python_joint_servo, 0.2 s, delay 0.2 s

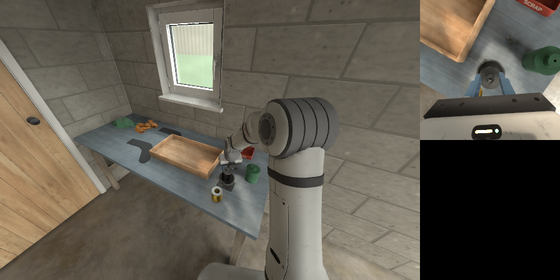R joints -15 22 115 0 26 1, 572 141 146, 28 7 -96, 26 -97 0, 40. Torso joints 459. Base. Camera 11 162 727, 81 11 -58, 14 -99 0
arm.servo_j([-0.269, 0.389, 2.002, -0.004, 0.459, 0.011])
arm.gripper.move(0.040)
torso.move(0.459)
base.move(0.000, 0.000, 0.000)

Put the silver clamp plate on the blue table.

arm.servo_j([-0.270, 0.390, 2.001, -0.004, 0.458, 0.013])
arm.gripper.move(0.000)
